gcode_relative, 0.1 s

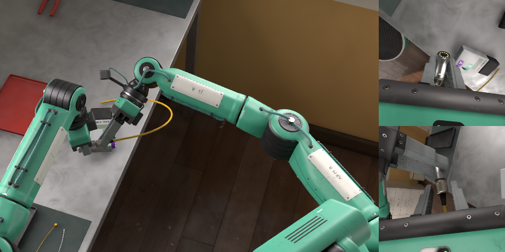R 623 264 133, -48 74 -48, 69 -2 -72, 32. L 622 311 136, 0 -10 -99, 100 -3 1, 22. Camera -179 367 1345, 53 -22 -82, -33 -94 4

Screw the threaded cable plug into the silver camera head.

T1 G91 G1 X-0.5 Y0.0 Z0.2 A-0.7 B-10.1 C0.0 S32.3
T2 G91 G1 X0.0 Y0.1 Z0.0 A0.0 B0.0 C0.0 S0.0
